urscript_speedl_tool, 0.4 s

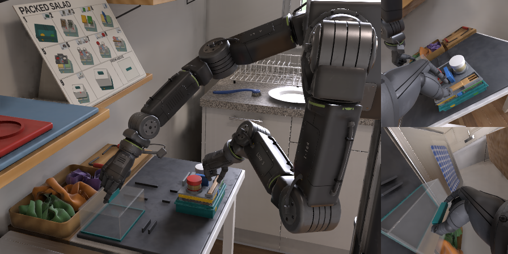R -206 579 976, -35 93 12, -33 0 -95, 40, tips 13 3 104, 13 75 106, 5 37 63, -9 33 55, -18 33 50. L 72 576 1055, -1 98 21, 96 7 -27, 6, tips 12 -26 105, 13 -51 106, 6 -38 53, -8 -36 47, -18 -35 43. Base. Camera 684, 0 37 93, 100 -1 0

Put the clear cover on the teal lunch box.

speedl(in_tool([0.000, -0.001, 0.000, 0.00, 0.00, 0.00]), a=5) # right
rq_move(187) # right
set_thumb([0.003, 0.057, -0.004]) # right
set_index([0.004, -0.048, -0.004]) # right
set_middle([0.000, 0.000, -0.006]) # right
set_ring([0.000, 0.001, -0.006]) # right
set_little([0.002, 0.000, -0.004]) # right
speedl(in_tool([-0.144, 0.010, -0.110, -0.03, 0.18, 0.49]), a=5) # left
rq_move(220) # left
set_thumb([0.000, 0.001, 0.000]) # left
set_index([0.000, -0.004, -0.003]) # left
set_middle([0.000, 0.001, 0.014]) # left
set_ring([0.000, 0.004, 0.011]) # left
set_little([0.000, 0.005, 0.013]) # left
set_base([0.000, 0.000, 0.000])
